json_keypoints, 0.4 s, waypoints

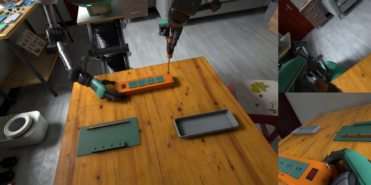R 468 48 704, -20 81 -55, 97 24 0, 68, tips 15 6 124, 23 90 126, 7 89 125, -10 43 56, -22 42 51. L 434 316 896, -6 -3 -100, 100 1 -6, 24, tips 14 -27 124, 23 -65 125, 6 -67 126, -10 -43 56, -21 -38 54. Base. Camera 961 143 1237, -64 0 -77, 13 99 -10
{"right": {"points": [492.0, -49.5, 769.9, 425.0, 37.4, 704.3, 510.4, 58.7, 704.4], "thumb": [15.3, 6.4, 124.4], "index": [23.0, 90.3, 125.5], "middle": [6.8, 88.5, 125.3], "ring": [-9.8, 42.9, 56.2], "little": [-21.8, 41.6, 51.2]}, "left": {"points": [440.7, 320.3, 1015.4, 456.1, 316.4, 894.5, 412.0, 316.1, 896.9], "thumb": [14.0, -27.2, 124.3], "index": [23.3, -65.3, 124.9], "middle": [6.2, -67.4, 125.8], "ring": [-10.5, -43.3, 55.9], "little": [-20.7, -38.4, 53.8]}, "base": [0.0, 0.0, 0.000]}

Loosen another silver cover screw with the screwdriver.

{"right": {"points": [492.1, -49.6, 769.8, 431.7, 38.9, 704.3, 503.5, 56.9, 704.3], "thumb": [18.1, 35.5, 121.3], "index": [22.2, 73.9, 125.3], "middle": [6.4, 71.7, 122.4], "ring": [-10.1, 42.4, 56.0], "little": [-20.9, 40.2, 52.3]}, "left": {"points": [440.5, 320.6, 1011.4, 449.1, 316.9, 890.9, 418.9, 315.6, 892.5], "thumb": [16.9, -54.4, 115.1], "index": [21.6, -53.6, 120.9], "middle": [5.7, -52.2, 119.9], "ring": [-9.7, -42.5, 56.2], "little": [-19.8, -38.4, 54.0]}, "base": [-0.1, -0.4, 0.000]}
